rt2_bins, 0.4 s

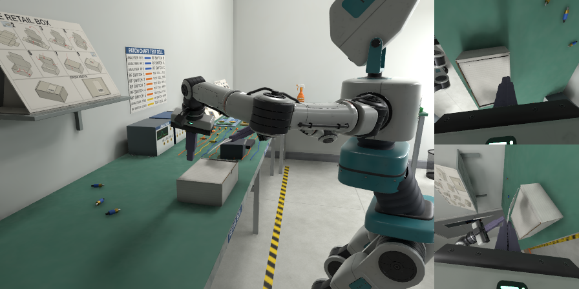R 508 154 174, 39 88 -27, -36 -12 -92, 0. L 556 353 147, 30 -26 -92, 91 37 20, 0. Base. Camera -84 1130 461, 54 -80 -26, -83 -56 -1

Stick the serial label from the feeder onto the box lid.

0 120 188 117 129 127 125 255 128 128 128 128 128 128 255 128 128 128
